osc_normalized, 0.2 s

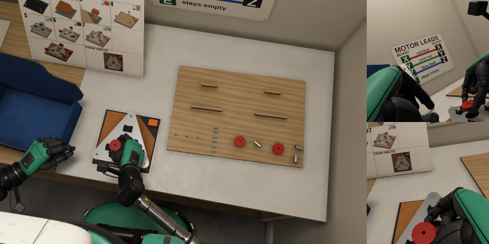R 362 9 76, 27 63 -72, 92 -39 1, 20, tips 15 21 124, 15 70 125, 6 44 66, -10 41 59, -22 41 54. L 314 130 133, 43 -63 -65, -60 34 -73, 0, tips 15 -36 125, 16 -57 125, 6 -44 74, -10 -40 66, -22 -39 60. Base. Camera 124 -239 1146, 30 4 -95, 12 -99 0

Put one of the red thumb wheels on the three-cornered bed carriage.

[-0.090, 0.203, -0.019, 0.000, -0.001, 0.096, 0.89, 0.000, 0.000, 0.000, 0.000, 0.000, 0.000, 0.000, 0.000, 0.000, 0.000, 0.000, 0.000, 0.000, 0.000, 0.000, 0.000, 0.000, 0.000, 0.000, 0.000, 0.000, 1.00, 0.000, 0.000, 0.000, 0.000, 0.000, 0.000, 0.000, 0.000, 0.000, 0.000, 0.000, 0.000, 0.000, 0.000, 0.000, 0.000, 0.000, 0.000]
